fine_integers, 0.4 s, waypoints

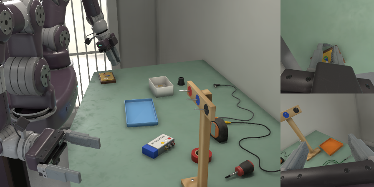R 233 -441 189, 94 -34 -7, -35 -92 -20, 94. L 276 461 97, 35 -1 -94, -46 -87 -16, 23. Base. Camera 343 -1099 644, 2 91 -42, 100 -4 -4
23266,-44056,18902,21402,-6038,20672,9400,27565,46082,9745,-29152,7632,-5348,2322,0,0,0

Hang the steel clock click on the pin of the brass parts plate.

23266,-44057,18900,21403,-6046,20666,9400,22252,49978,8172,-29323,9894,-1448,0,8,-16,0
